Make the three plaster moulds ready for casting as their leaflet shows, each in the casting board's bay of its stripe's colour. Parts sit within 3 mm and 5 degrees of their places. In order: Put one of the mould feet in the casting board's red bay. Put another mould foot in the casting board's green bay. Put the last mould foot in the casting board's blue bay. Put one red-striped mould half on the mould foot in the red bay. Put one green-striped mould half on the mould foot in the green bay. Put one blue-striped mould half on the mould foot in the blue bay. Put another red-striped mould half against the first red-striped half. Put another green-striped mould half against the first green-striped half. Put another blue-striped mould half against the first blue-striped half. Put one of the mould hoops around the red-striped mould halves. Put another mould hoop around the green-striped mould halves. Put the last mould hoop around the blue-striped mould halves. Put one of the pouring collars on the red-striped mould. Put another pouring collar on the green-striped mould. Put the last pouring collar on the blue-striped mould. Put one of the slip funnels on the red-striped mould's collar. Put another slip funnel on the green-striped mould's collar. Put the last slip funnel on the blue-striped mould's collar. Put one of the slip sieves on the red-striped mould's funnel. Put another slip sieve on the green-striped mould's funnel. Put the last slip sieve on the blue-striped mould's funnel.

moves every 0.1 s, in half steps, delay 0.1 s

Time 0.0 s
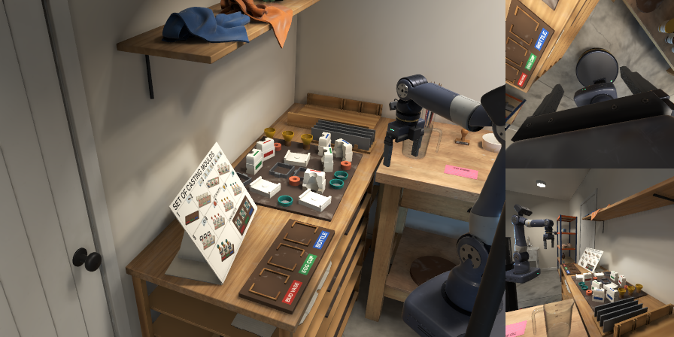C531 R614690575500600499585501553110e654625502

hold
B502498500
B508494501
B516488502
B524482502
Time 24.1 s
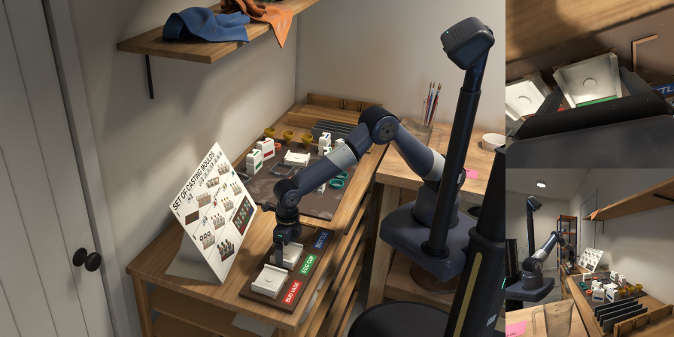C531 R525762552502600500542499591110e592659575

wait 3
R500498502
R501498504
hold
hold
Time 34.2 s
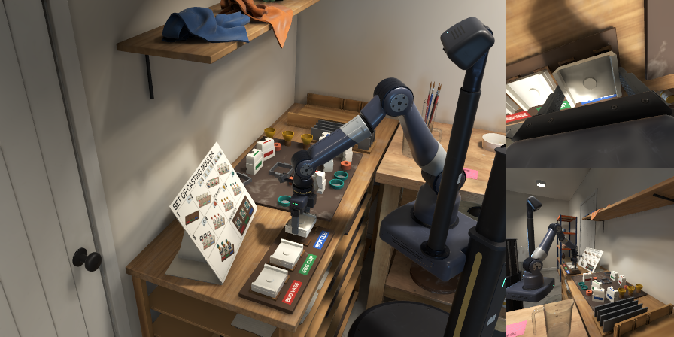C531 R540755582501600500542500591098e604644591

hold
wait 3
R500500502
hold
R502498502
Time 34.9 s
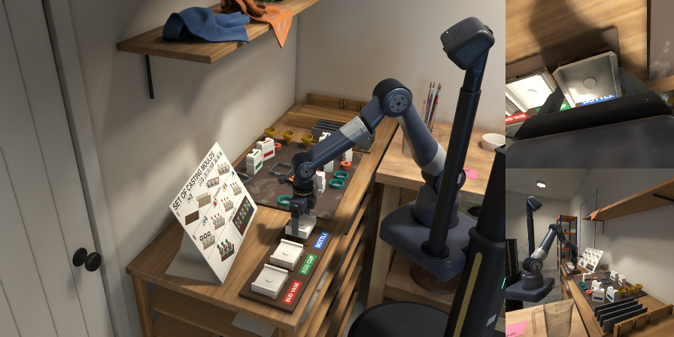C531 R540756582501600500542500591098e604644591

hold
hold
R504506499502500502500
R506514499
R506514499
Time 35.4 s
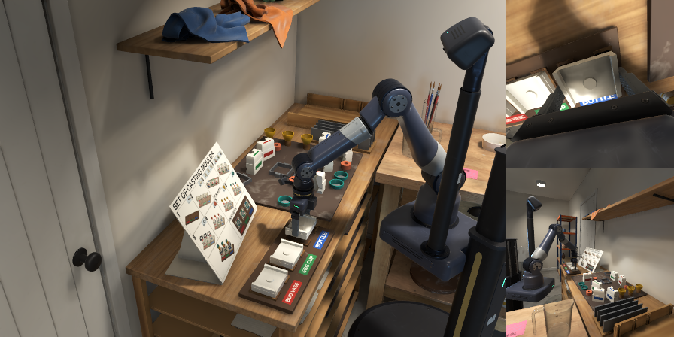C531 R540757582500600501543499590098e604644591

R502512500
R502516500
R502518500
R502512502
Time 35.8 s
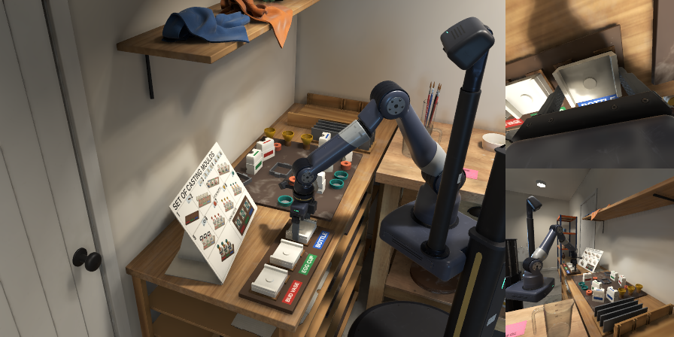C531 R540761582501600501543499590098e602646591

hold
hold
R502502502502500500512
hold
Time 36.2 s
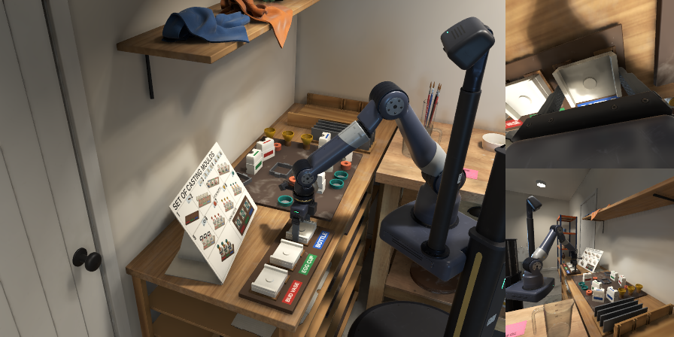C531 R540761582500600500542500591103e602646591

hold
hold
hold
hold
R502480500
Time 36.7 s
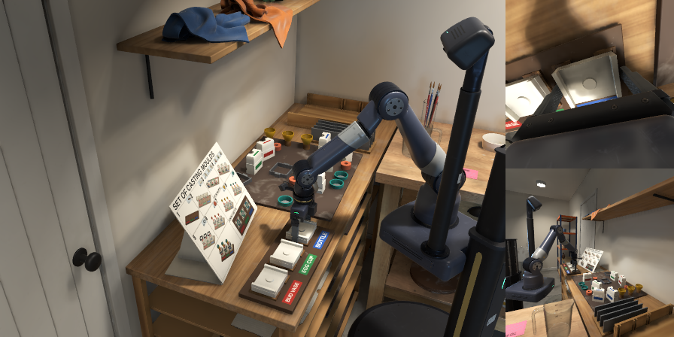C531 R540762582501600501542499591110e601646590

R502460502
R505436515500504502500
R507422533501514504500
R516426564503532505500
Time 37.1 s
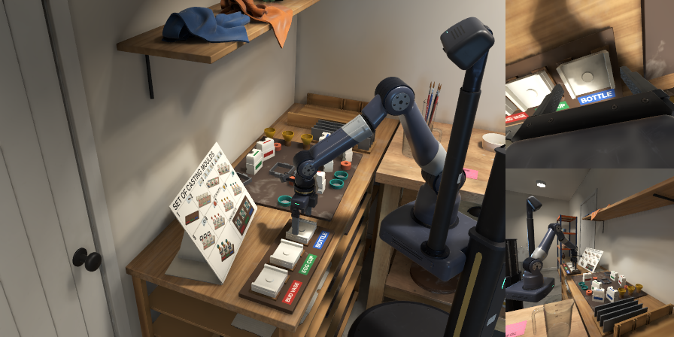C531 R541747587499600502549499587110e609640593

R524442593506546507500
R526460603506556511500
R523474599508560510500
R520482586510562508500
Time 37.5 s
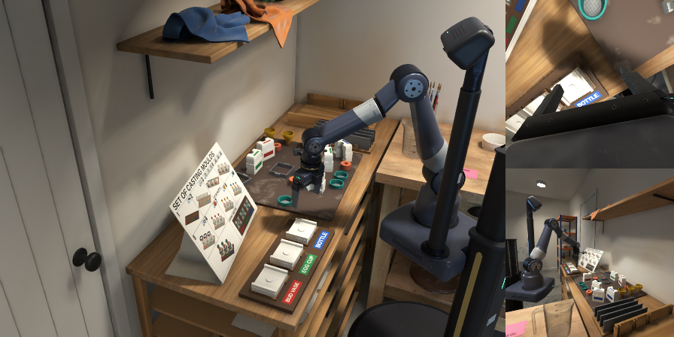C531 R546740606494600507577500563110e619634600

R520488575512562508500
R520490575513560505500
R522490581513560505500
R525488587515562503500
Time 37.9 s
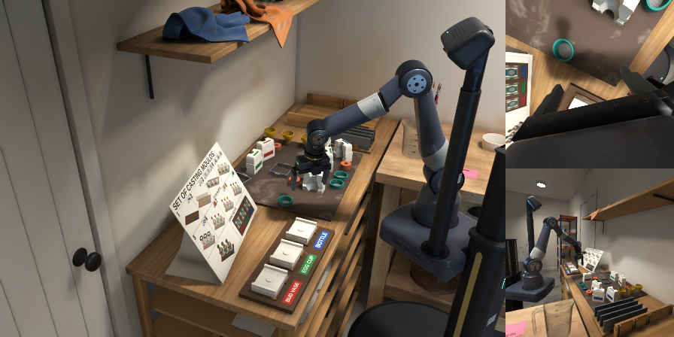C531 R551738625497598520599500517110e622633604

R529488590515562501500
R531490596515560501500
R529494596514556499500
R527498586512546497500
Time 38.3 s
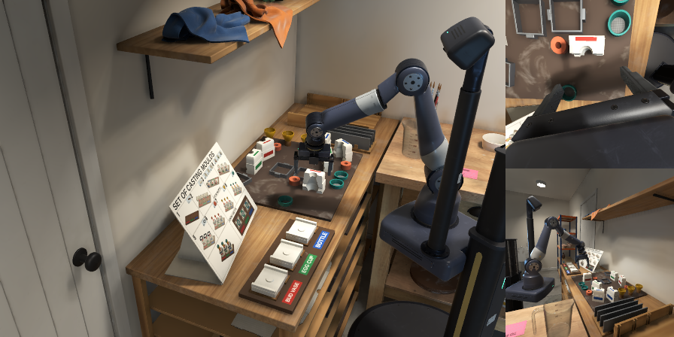C531 R556736642507596529597500478110e621634609

R525504577508538498500
R520508553506524499500
R513514532504512499500
R505508513502506500500
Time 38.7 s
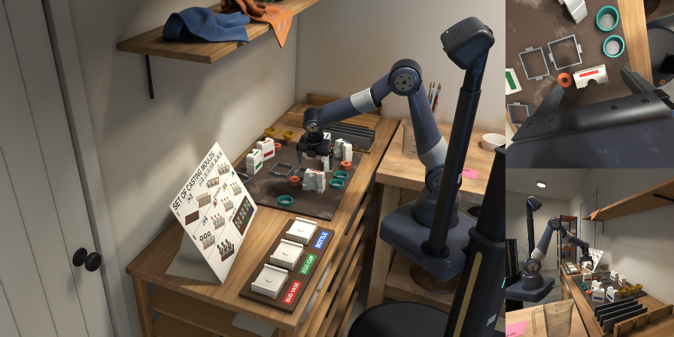C531 R560738655514594531591500458110e618636613

hold
hold
R502500500
hold
hold
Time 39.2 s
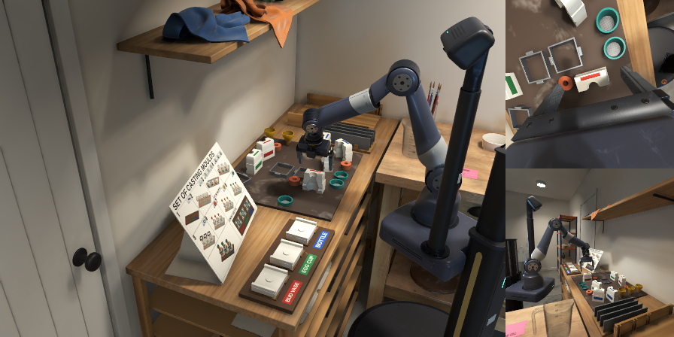C531 R560738655515594531590500457110e617636614

R502514502500498500482
R502530502
R502536502
R502536500
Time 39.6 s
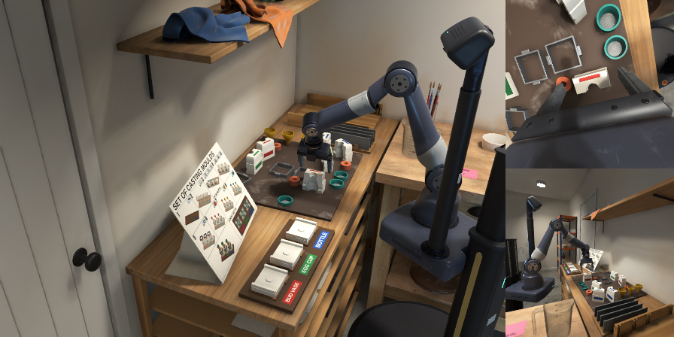C531 R560744655515594531591500458092e615638615

R502538500
R502536500
R502524500
R502512500
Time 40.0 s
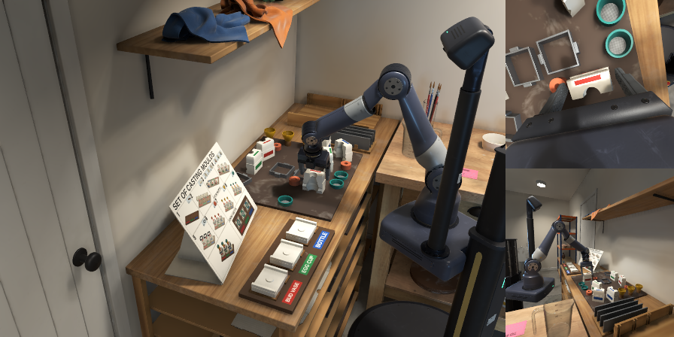C531 R560751655515594531591500458092e611640616

hold
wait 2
R502500502500500500460
R502500502500500500460
R502498500500500500460
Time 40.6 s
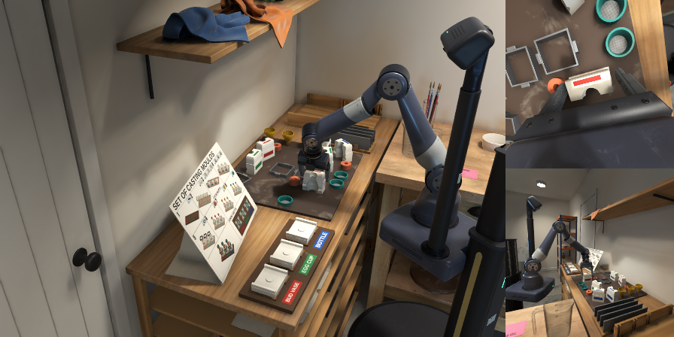C531 R560752655515594531591500458087e611641616

R502498500500500502460
R502498500500500502460
R502498502500500500490
R502498502500500500490
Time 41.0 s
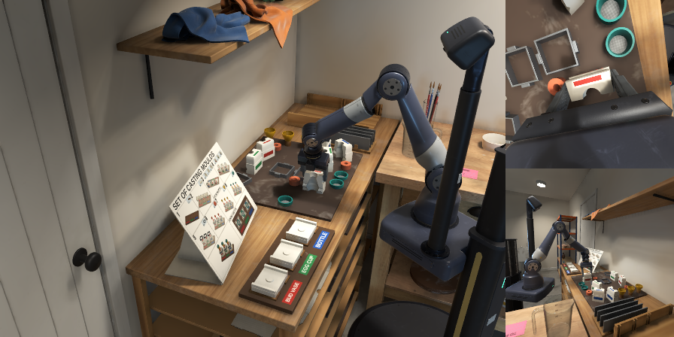C531 R560752655514594531591500458074e611641616

R502498500500500500490
R502498500
hold
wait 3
R501482494500498502500
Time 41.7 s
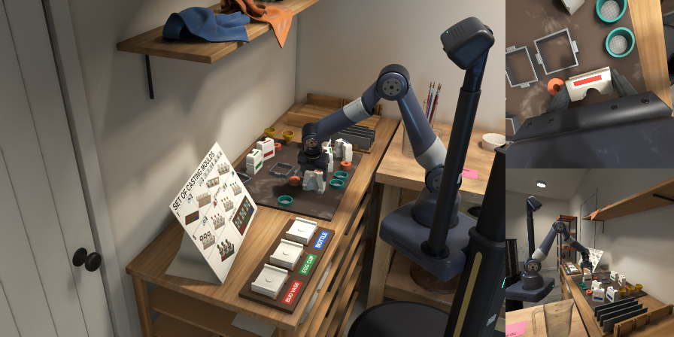C531 R560752655515594531591500458074e611641616

R496466482500496502500
R484454456500490500500
R473452430500484498500
R462458408500476498500
